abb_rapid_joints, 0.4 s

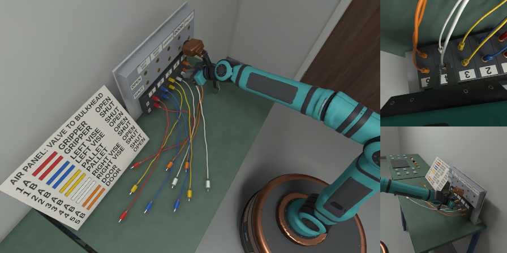R joints 6 5 104 36 19 -42, 875 -42 107, 83 10 -55, -12 99 0, 14. Camera 429 518 897, 29 -39 -87, -78 -62 2
MoveAbsJ [5.9,5.0,104.0,36.2,18.5,-42.2], vmax, fine, tool0;
g_MoveTo 14.4;

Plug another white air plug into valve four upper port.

MoveAbsJ [5.8,6.1,102.5,36.2,19.1,-42.4], vmax, fine, tool0;
g_MoveTo 0.4;
